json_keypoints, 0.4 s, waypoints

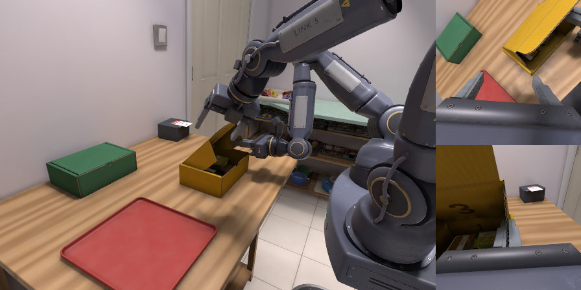R 518 -99 890, 99 -2 -13, -3 -100 -2, 2. L 474 147 1018, 55 -20 -81, -73 -58 -35, 90. Base. Camera 190 683 1226, 43 -82 -38, -88 -48 4
{"right": {"points": [399.1, -96.7, 905.7, 518.3, -88.4, 890.0, 517.7, -110.6, 889.6]}, "left": {"points": [408.5, 170.9, 1115.9, 433.7, 114.6, 999.2, 514.5, 179.0, 1037.5]}, "base": [0.0, 0.0, 0.000]}

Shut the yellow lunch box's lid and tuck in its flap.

{"right": {"points": [399.2, -96.5, 905.0, 518.5, -89.2, 890.3, 518.0, -109.7, 889.9]}, "left": {"points": [475.4, 120.8, 1161.4, 467.4, 93.4, 1032.5, 569.9, 108.3, 1070.0]}, "base": [0.2, 0.0, 0.000]}
